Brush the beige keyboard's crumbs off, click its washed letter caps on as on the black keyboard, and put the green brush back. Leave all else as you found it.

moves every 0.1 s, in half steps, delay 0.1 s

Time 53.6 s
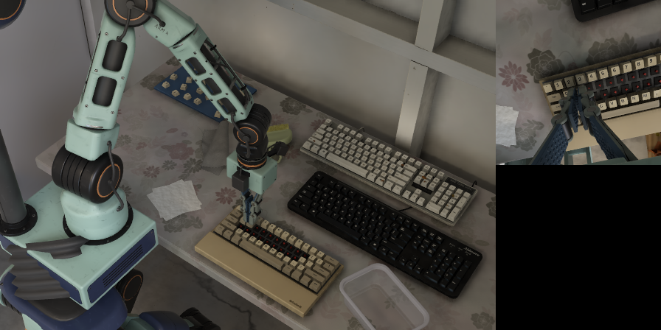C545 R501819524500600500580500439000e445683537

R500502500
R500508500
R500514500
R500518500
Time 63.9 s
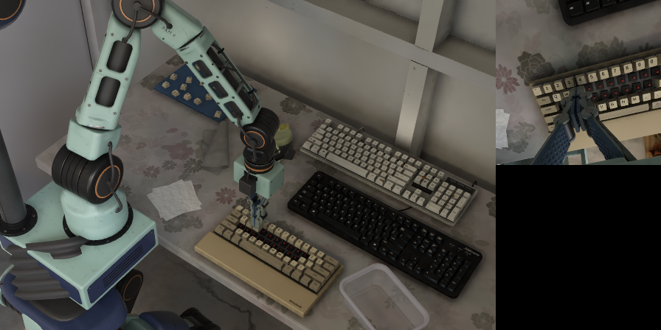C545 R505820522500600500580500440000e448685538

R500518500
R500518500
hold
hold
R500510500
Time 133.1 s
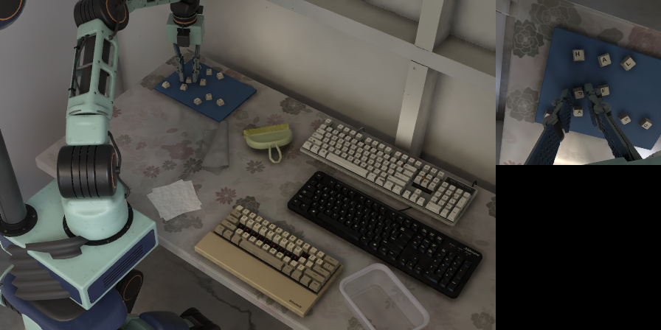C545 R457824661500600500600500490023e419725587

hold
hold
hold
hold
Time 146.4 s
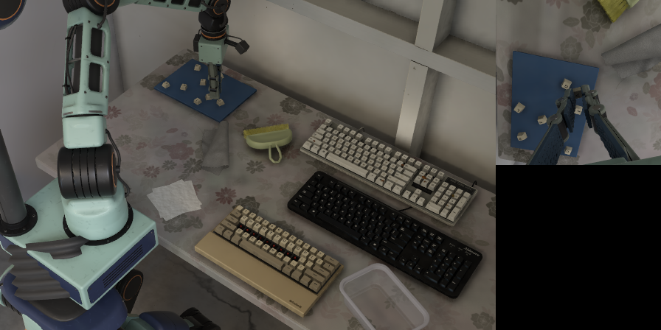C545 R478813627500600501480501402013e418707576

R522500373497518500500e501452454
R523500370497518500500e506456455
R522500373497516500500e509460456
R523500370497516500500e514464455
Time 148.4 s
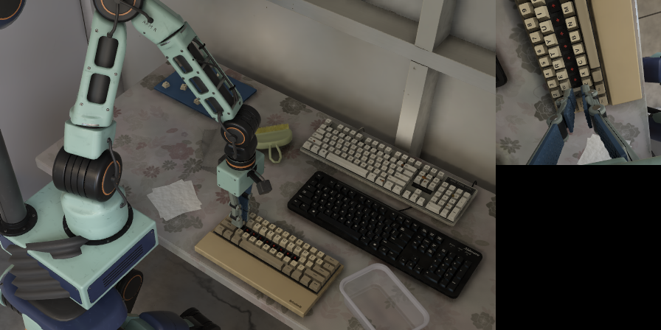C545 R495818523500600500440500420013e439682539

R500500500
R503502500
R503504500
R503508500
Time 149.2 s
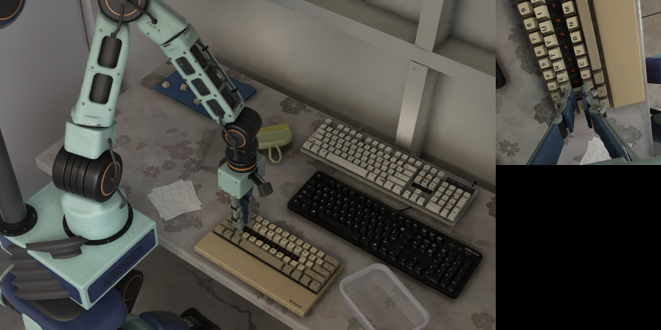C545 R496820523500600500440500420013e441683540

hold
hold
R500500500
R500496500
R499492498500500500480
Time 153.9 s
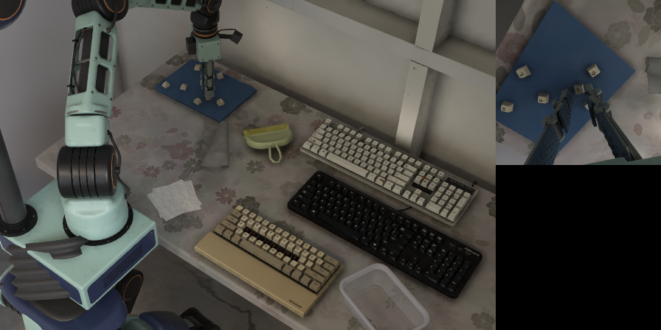C545 R472821643500600500528500404023e421714581

R502502499500504500500
R502506499500508500500
R502510499500508500500
R502512499500508500500
R502512499
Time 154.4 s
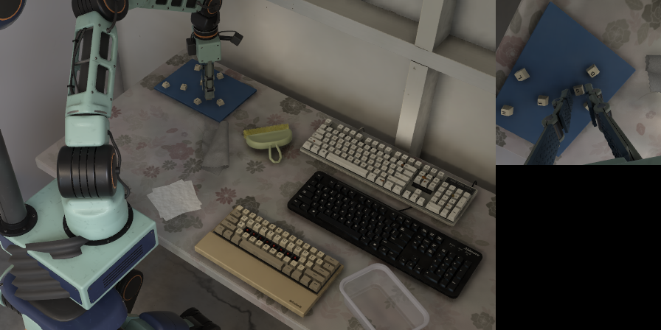C545 R472822642500600500524500403023e421715581

R500508500
hold
hold
R500500500500500500477
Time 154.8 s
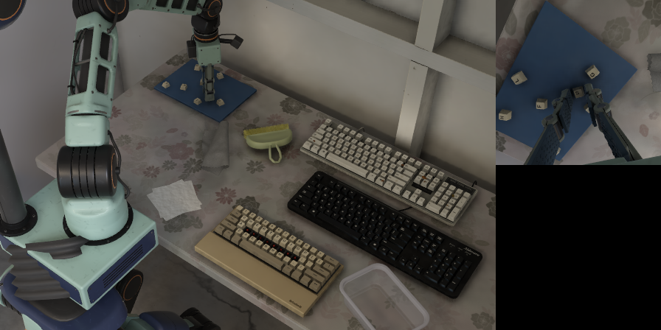C545 R472823642500600500522500402023e421716582

hold
hold
hold
hold
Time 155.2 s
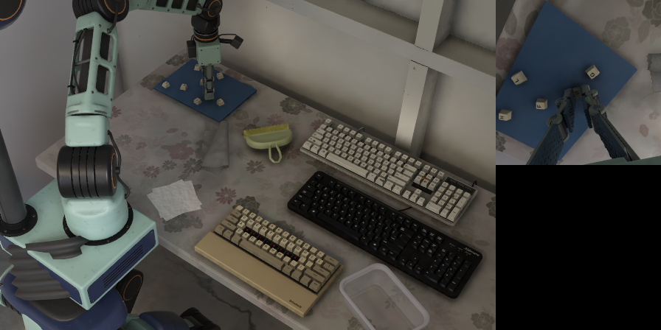C545 R472823642500600500522500402013e421716582

hold
hold
hold
R500496500
R500490500
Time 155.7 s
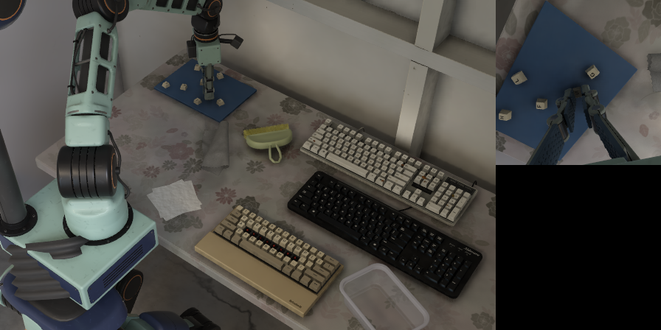C545 R472823642500600500522500402013e421716582

R502482496500498500500
R503474488
R508468464500494500500
R513466440500490500500e493454468
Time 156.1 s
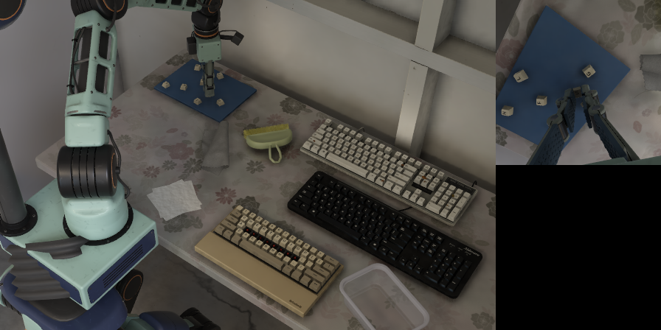C545 R473819640500600500523500403013e420713580

R520472410498484501500
R523480388498480501500
R529486376500478500500
R530492370499478498500
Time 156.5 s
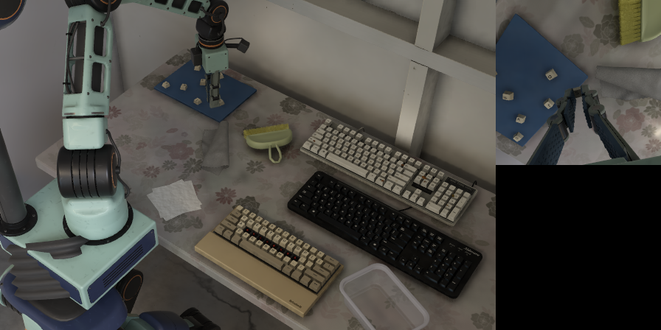C545 R477813619500600501535501407013e420700570

R528498371497478500500
R528500371497478500500
R530500367497476500500e521464442
R530500370497476500500
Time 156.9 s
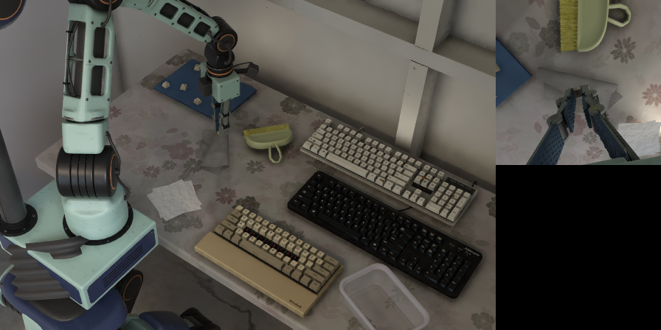C545 R483813590500600501551501414013e425688555

R529500368497478500500
R530500370498478501500
R532500369498476501500
R531502372497478500500
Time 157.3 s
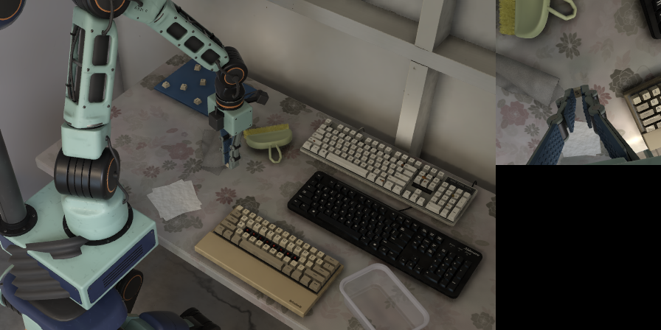C545 R490813561500600501565501424013e431681541

R530506370497478500500
R530510373499480498500
R528514387499484498500
R522518406497490500500
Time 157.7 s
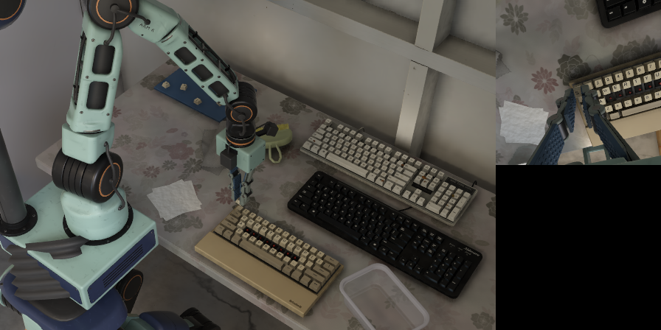C545 R496815533500600501577501436013e437678529

R517518432497494500500
R510514457497496500500
R506506481e509504508
Re502502509
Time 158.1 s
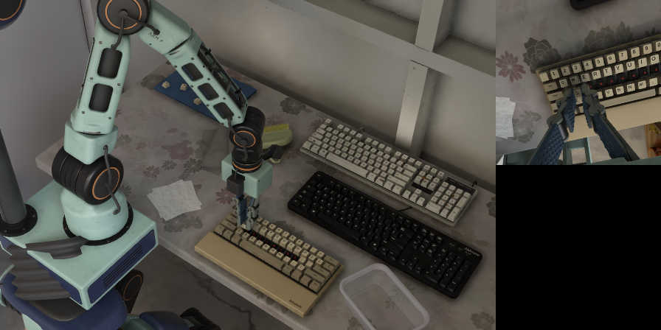C545 R498818520500600500580500439013e443679527

R501500502500500500500
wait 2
R500502500
R501504502
R501508502
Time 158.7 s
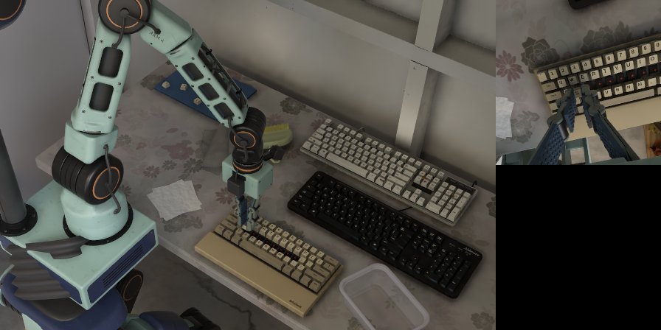C545 R499818520500600500580500439013e444680528

R501510502
R500510500
R500508500500500500510
R500504500500500500508
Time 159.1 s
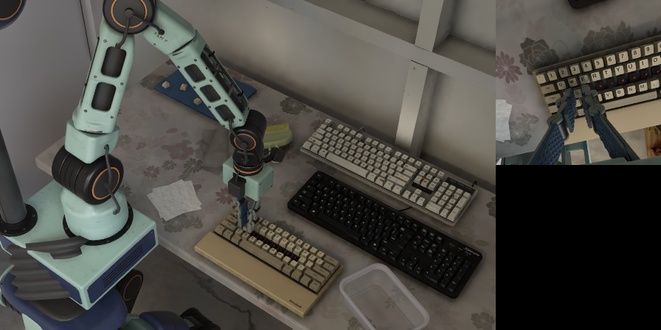C545 R499820520500600500580500439013e446681529

hold
hold
hold
R500496500
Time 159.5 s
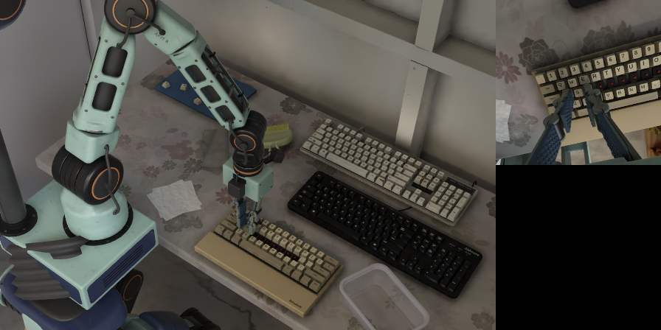C545 R499820520500600500580500439021e446681529

R500492500500500500480
hold
hold
hold
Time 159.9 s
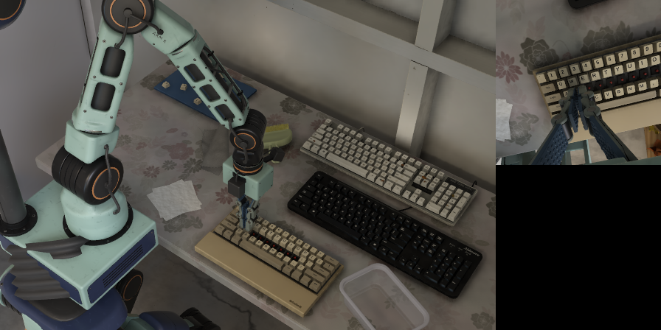C545 R499819520500600500580500439000e445680529

hold
R500508500
R500516500
R500518500
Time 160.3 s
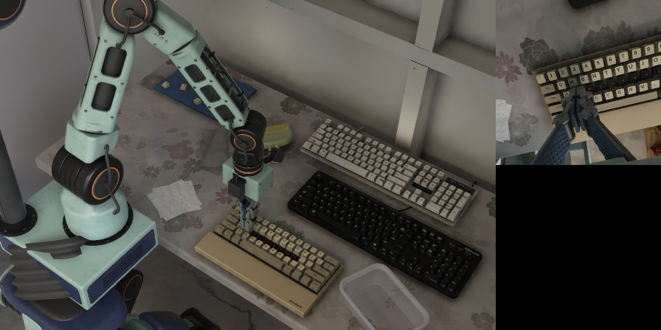C545 R499820520500600500580500439000e446681529

R500518500
hold
R500518500
hold
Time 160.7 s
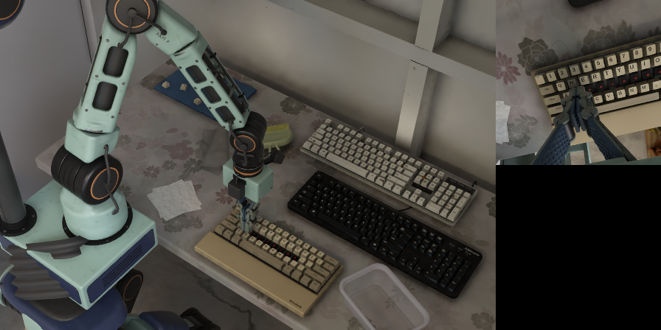C545 R499821520500600500579500439000e447681530

hold
R500510500502500499500
R501502502
R497488510502504499500
R492472523500508500523
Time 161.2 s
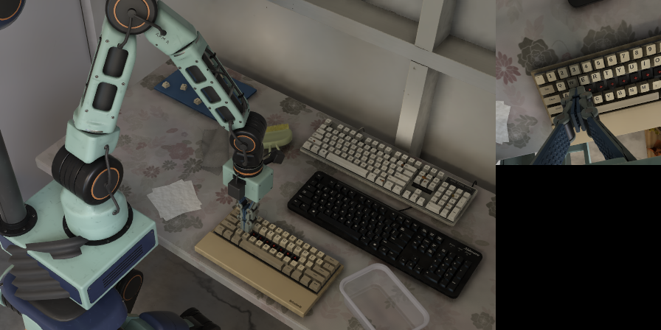C545 R499821520500600500579500439000e447681530

R482466546500518500500
R474470572500526500500
R465480594500534500500
R460488607500542500500e457500530
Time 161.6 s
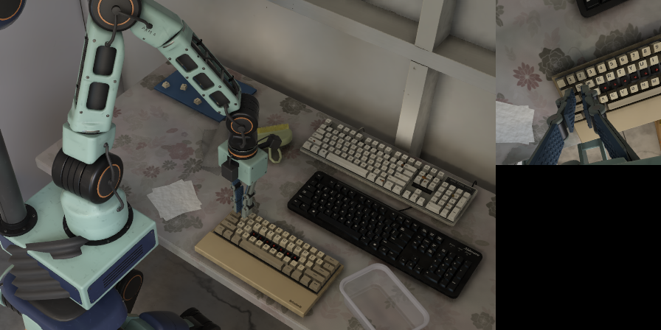C545 R496815528500600500573500431013e438678529

R457494612500544500500e460506540
R454498619500546500500e461510544
R455500616501544502500e465514546
R454500615503544500500e463516550
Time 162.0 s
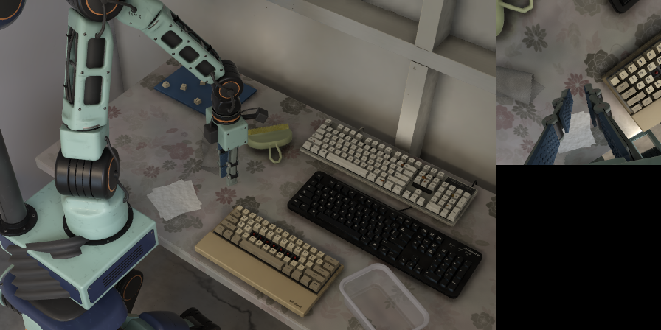C545 R486813555501600499545499410023e428679537

R452500616503546500500e460520553
R452502613503546500500
R452502616501546502500
R451500614501544502500
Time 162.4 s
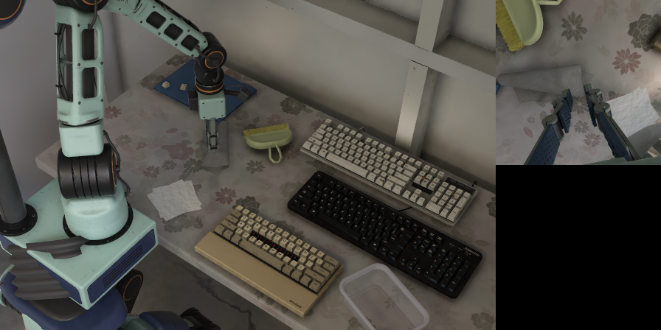C545 R476813580501600500512499401023e419684548

R449500616503544500500
R449500616502544499500
R448502614500544500500e454550555
R450502613501546502500e457554552
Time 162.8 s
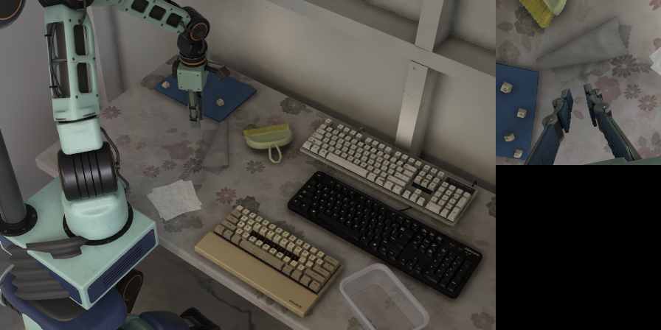C545 R465813606501600499479499402023e409692561

R450502613503546500500
R450502610503544500500
R447510610503540500500
R449518606502536499500
